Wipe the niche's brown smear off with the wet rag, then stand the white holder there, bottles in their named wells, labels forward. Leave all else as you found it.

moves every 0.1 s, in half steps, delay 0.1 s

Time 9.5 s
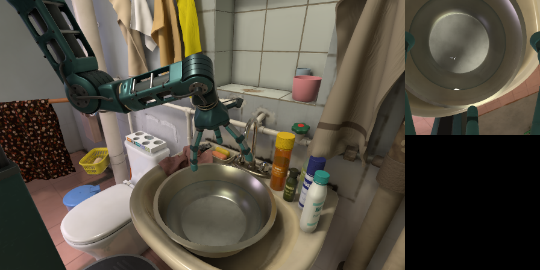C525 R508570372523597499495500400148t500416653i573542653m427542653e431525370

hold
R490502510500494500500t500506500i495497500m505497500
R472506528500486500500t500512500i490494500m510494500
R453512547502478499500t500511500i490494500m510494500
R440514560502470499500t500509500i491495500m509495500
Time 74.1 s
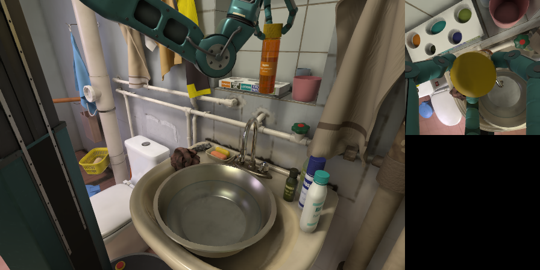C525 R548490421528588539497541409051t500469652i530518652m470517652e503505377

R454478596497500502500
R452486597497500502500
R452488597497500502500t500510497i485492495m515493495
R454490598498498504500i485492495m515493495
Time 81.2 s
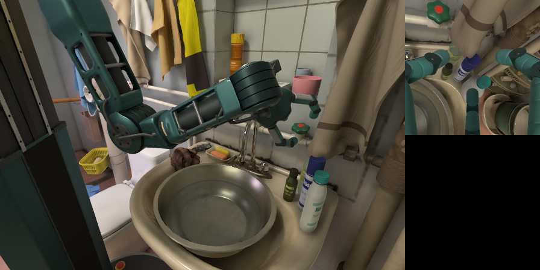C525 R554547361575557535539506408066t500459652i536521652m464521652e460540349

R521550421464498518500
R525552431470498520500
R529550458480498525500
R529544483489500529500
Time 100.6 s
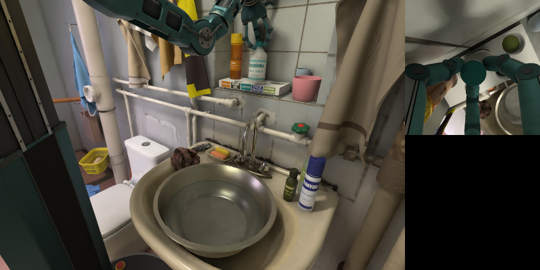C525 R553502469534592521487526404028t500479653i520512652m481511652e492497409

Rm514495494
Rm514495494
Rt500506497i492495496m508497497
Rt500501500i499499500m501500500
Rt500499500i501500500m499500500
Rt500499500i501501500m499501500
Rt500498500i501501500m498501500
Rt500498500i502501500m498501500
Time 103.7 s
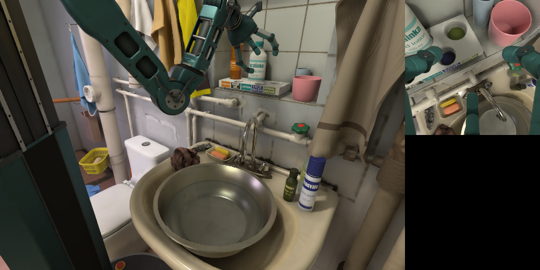C525 R546515427570567525503532405084t500450652i544525652m456525653e470535379

R506572418497500474500
R505574421495500475500
R506574423493498476500
R505576421492498477500
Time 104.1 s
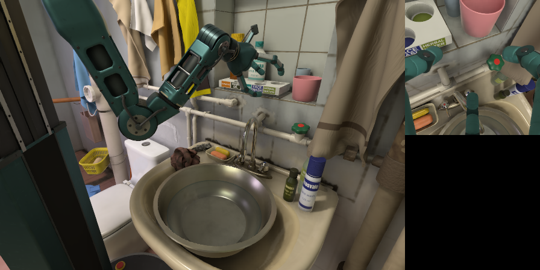C525 R547529412580555524509529405084t500450652i544525652m456525653e456542368

R506576423492500477500
R505578424490500478500
R505578424488498479500
R506578423488498479500
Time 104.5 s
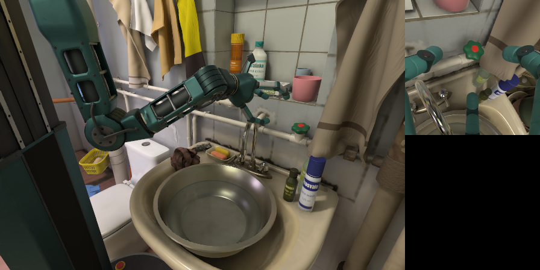C525 R549547393588542522514520403084t500450652i544525652m456525653e438546361

R506576423488500479500
R505576424488500479500
R506576425488498479500
R507576424488498479500
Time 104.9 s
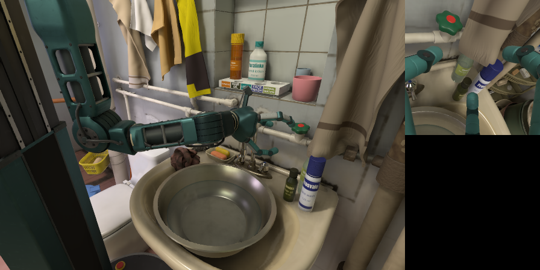C525 R550561379593531520517512402084t500450652i544525652m456525653e434546361

R510574425489500481500
R520572435490500483500
R533562449491500484500
R541542474
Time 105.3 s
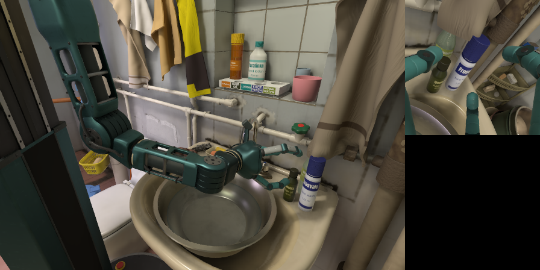C525 R553576364596519519519502402084t500450652i544525652m456525653e440546358

R541522495
R525508504498500501500
R508502502
hold
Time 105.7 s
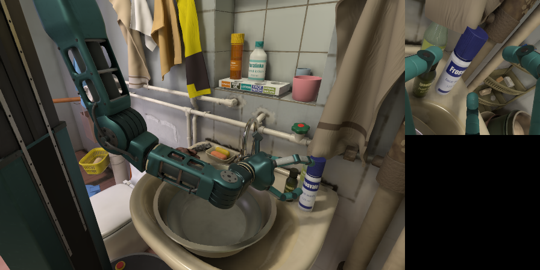C525 R560580362597517519519500402084t500450652i544525652m456525653e450544354

hold
R519504505
R542508508
R557510511
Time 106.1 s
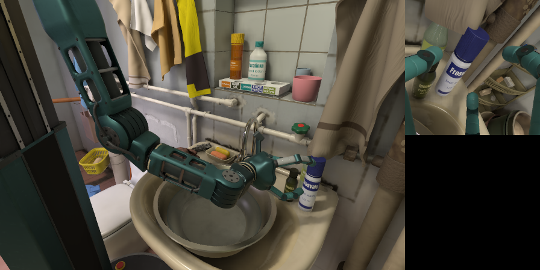C525 R562580363597517519519500402084t500450652i544525652m456525653e451544354

R557512511
R550510511
R539506508
R521502504
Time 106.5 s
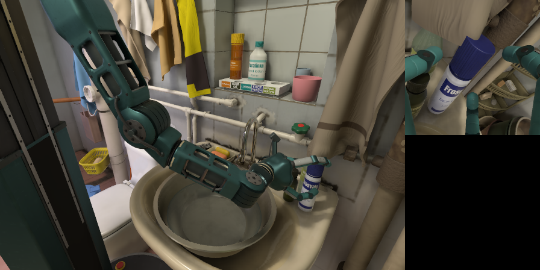C525 R573583365597517519519500402084t500450652i544525652m456525653e465539352

hold
hold
hold
Rt500511500i492495500m508495500
Rt500514502i489493500m512493500
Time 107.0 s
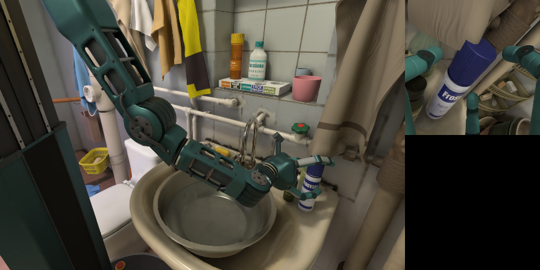C525 R575583366597518519519500402081t500452652i542524652m458524653e468537351

Rt500514502i489494500m512493500
Rt500514501i491495500m509495500
Rt500516499
Rt500518497i495497500m504498500
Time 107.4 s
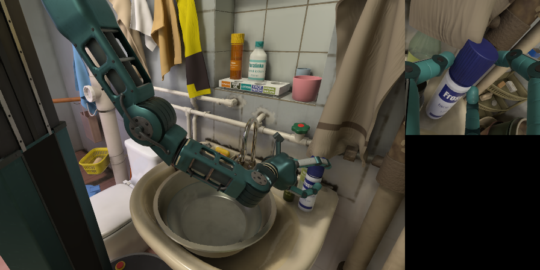C525 R575583366597518519519500402055t500467655i532519653m469518653e468537351

Rt500519495i492495499m506497499
Rt500518495i488493498m509495498
Ri487492497m512493496
Ri485491495m514492495
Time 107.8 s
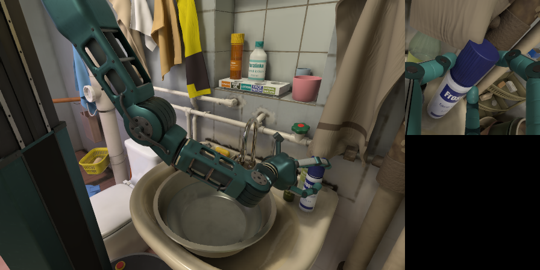C525 R575583366597518519519500402053t500469655i532518654m469518653e468537351

Rm515491495
Ri485491495
hold
R500496500498500504500
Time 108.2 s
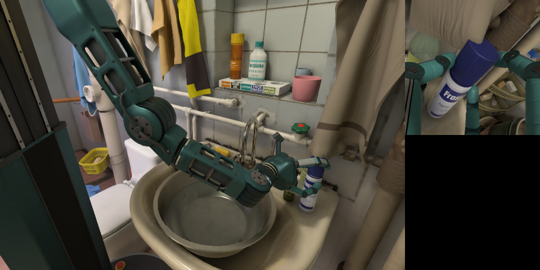C525 R575583366597518519519500402051t500468656i530517653m470517653e468537351

R499488498493500508500
R495484496487500514500
R493488495483500519500
R492492493480500521500
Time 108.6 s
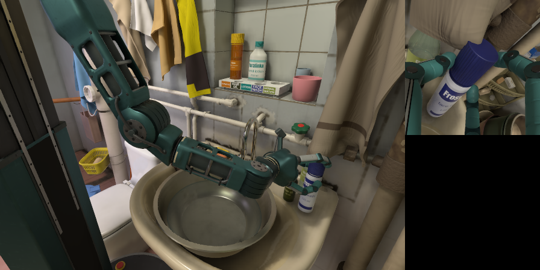C525 R574581365595526517519495402050t500468656i530517653m471517653e465539352

R492494493480500521500
R492496493481500523500
R493498492481500523500
R493498492481500523500
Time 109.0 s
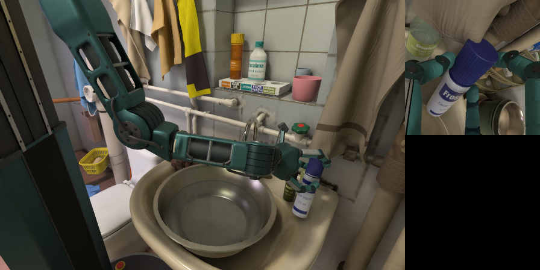C525 R572580363589543512521484404050t500468656i530517653m471517653e461541354

R494500494481500523500
R494500494482500522500
R494500494483502519500
R493500495485500518500
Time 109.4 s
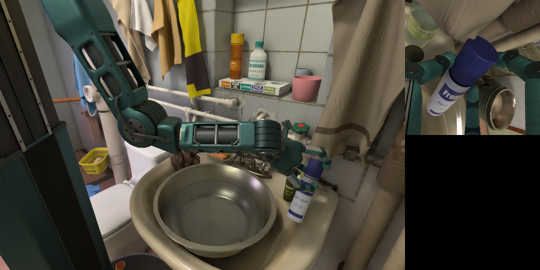C525 R571581362580559504524474407050t500468656i529517653m472516653e464540355

R493500495487500517500
R495500496487500514500
R494502497489500513500
R493506495493500511500
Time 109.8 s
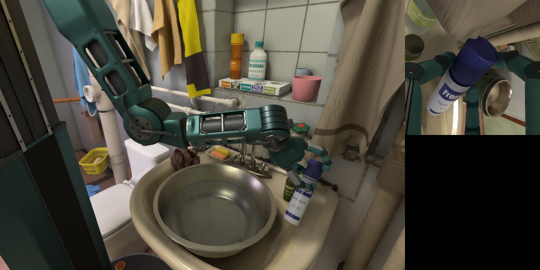C525 R570581361574567499527468409049t500467656i529517653m472516653e466539355

R492508493495500507500
R492512493496500505500
R494510497
R496508498
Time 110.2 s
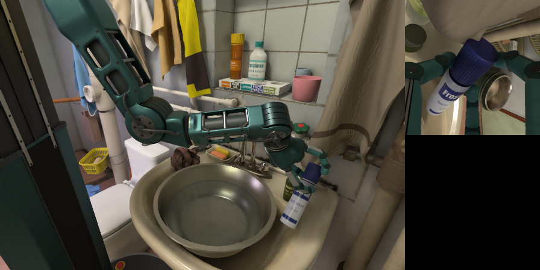C525 R569583359571570496528466410049t500467656i529517653m472516653e467538355

R496510498
hold
hold
hold
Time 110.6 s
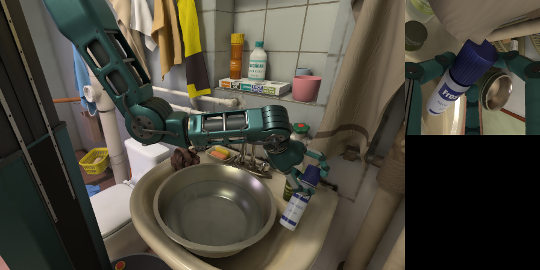C525 R569584359571570496528466410049t500467656i529517653m472516652e467538355

hold
R496502498
R496504498
R495506496
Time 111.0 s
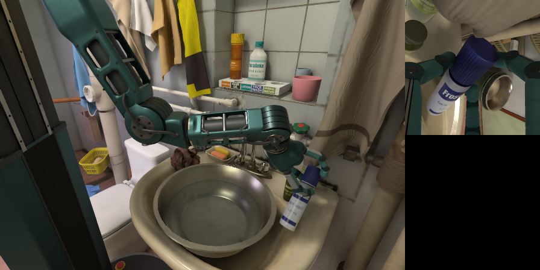C525 R568584359571570496528466410049t500467656i529517653m472516652e467538355

R495506496
R494506497
R497502499
R499502498
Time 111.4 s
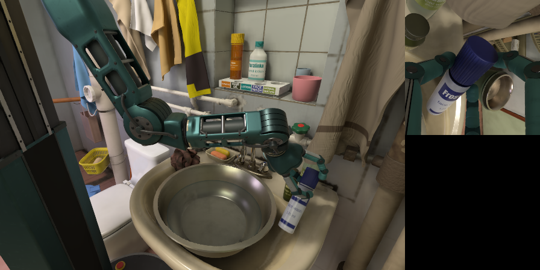C525 R568586358571570496528466410049t500467656i529517653m472516652e466539355

R499504498
hold
hold
hold
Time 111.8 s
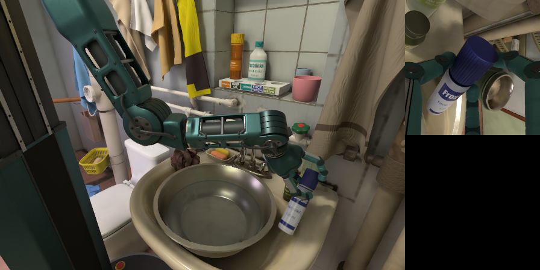C525 R567586358571570496528466410049t500467656i529517653m472516652e466539355

hold
R490480487506500494500
R479460475511498487500
R471442473513498483500
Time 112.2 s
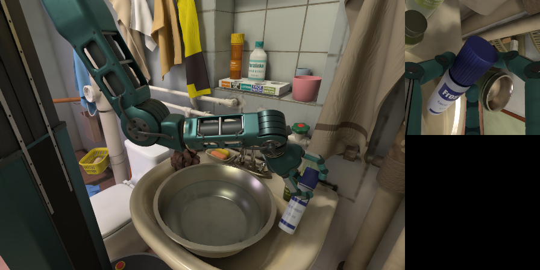C525 R566584357573568498527468409049t500467656i529517653m472516652e465539355

R469430486513500483500
R475422517510500490500
R481418548504500495500
R487418570
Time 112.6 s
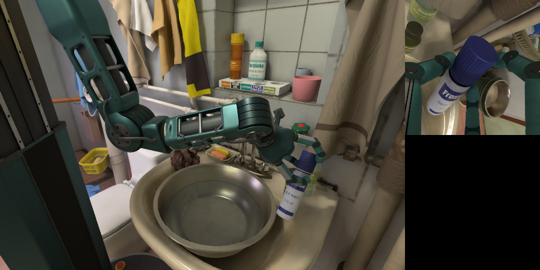C525 R561569357579561504525473407049t500467656i529517653m472516652e457542354

R486422577499500498500
R487422579
R486420577498500501500
R487420574
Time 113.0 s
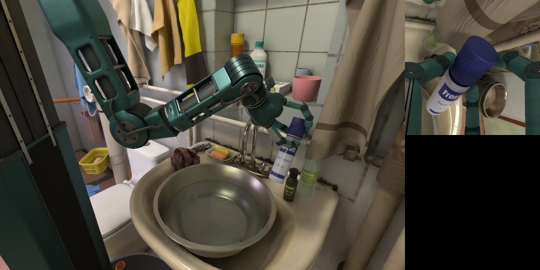C525 R558552373580560503525472407049t500467656i529517653m472516652e457542358

R488420576
R486422577499498498500
R485424578500498496500
R481426580503500494500
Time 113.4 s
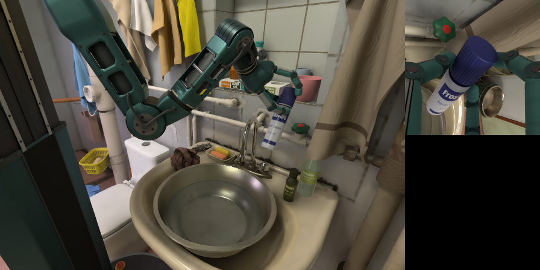C525 R555535389580560503525471407049t500467656i529517653m472516652e463540364

R477428580508500493500
R472432583508498491500
R470434584511498487500
R465438584516500484500
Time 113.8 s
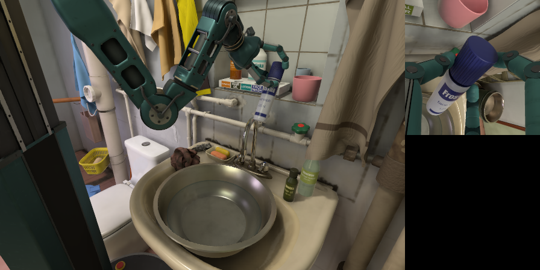C525 R549518409584553507523475406049t500467656i529517653m472516652e468537375

R461442585520500482500
R457448587520498479500
R455450586522498478500
R455450586523498475500
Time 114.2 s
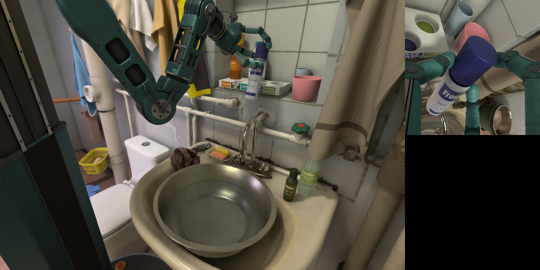C525 R542508425590541513521485403049t500467656i529517653m472516652e465537380

R462452586523500475500
R489460582520500479500
R521470573518498483500
R556490549512498489500
